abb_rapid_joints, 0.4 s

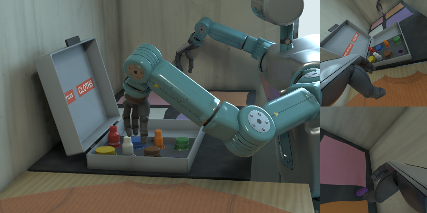R joints 125 103 -85 85 67 -78 27, 410 -721 117, 0 0 -100, 67 -74 0, 44, tips 15 17 124, 21 76 125, 4 76 125. L joints 93 45 -34 72 92 -104 -44, 605 316 153, 0 1 -100, -34 94 1, 60, tips 15 -9 124, 21 -83 126, 4 -84 126. Torso joints 129. Base. Camera 571 1521 540, -2 -97 -25, -100 3 -3
T_ROB_R: MoveAbsJ [124.9,102.9,-85.0,85.0,66.9,-78.1,27.3], vmax, fine, tool0;
T_ROB_R: g_MoveTo 44.4;
T_ROB_R: Set_thumb [15.0,16.8,124.5];
T_ROB_R: Set_index [20.9,76.1,125.5];
T_ROB_R: Set_middle [4.1,76.4,125.2];
T_ROB_L: MoveAbsJ [93.1,44.7,-33.8,72.5,91.9,-104.1,-43.6], vmax, fine, tool0;
T_ROB_L: g_MoveTo 59.7;
T_ROB_L: Set_thumb [15.3,-9.1,124.4];
T_ROB_L: Set_index [20.7,-83.5,125.9];
T_ROB_L: Set_middle [4.1,-84.1,125.6];
Set_torso [129.1];
Set_base [0.0,0.0,0.0];

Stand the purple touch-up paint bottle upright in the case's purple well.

T_ROB_R: MoveAbsJ [123.0,104.3,-88.1,85.1,67.3,-72.9,28.2], vmax, fine, tool0;
T_ROB_R: Set_thumb [15.2,16.7,124.5];
T_ROB_R: Set_index [20.9,76.2,125.4];
T_ROB_R: Set_middle [4.0,77.0,125.2];
T_ROB_L: MoveAbsJ [93.2,44.7,-33.8,72.5,91.9,-104.2,-43.5], vmax, fine, tool0;
T_ROB_L: g_MoveTo 59.9;
T_ROB_L: Set_thumb [15.1,-9.0,124.4];
T_ROB_L: Set_index [20.6,-83.7,125.9];
T_ROB_L: Set_middle [4.1,-83.9,125.7];
